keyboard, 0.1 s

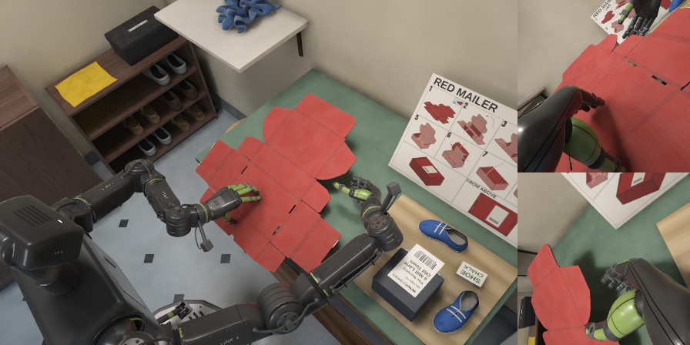R 90 928 631, -68 14 72, 65 57 50, 67, tips 15 6 125, 21 88 126, 4 88 125, -12 89 122, -27 90 109. L -214 1011 628, 37 87 32, -75 48 -45, 95, tips 16 7 124, 21 -100 126, 4 -106 125, -13 -106 122, -28 -104 103. Base. Camera 1025, -14 79 60, 99 17 0

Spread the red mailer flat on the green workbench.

R> a9 r1 w8 L> x1
